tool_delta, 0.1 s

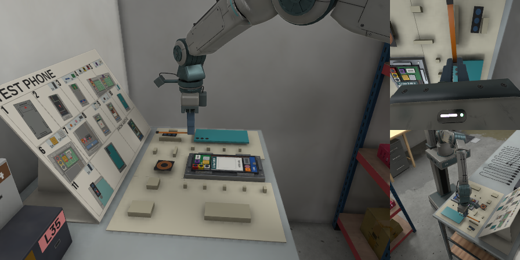R -15 344 712, 0 100 0, 3 0 100, 9. Camera 390, 0 44 90, 100 1 0

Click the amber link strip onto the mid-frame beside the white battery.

R467477492500500502491
